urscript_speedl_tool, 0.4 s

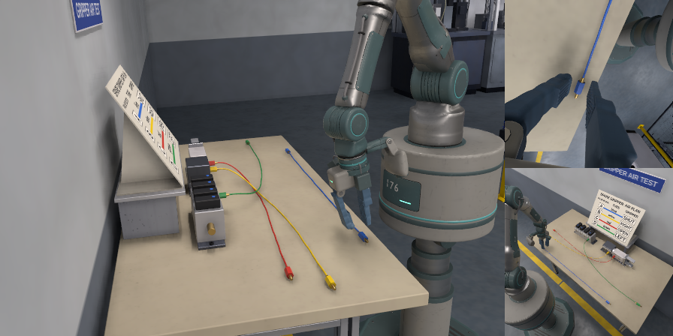R 245 508 1030, 20 98 5, 95 -21 25, 30. Base. Camera 554, -1 33 94, 100 4 0

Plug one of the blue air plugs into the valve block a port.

speedl(in_tool([-0.011, -0.013, 0.066, 0.00, -0.02, 0.14]), a=5)
rq_move(199)
set_base([0.000, 0.000, 0.000])
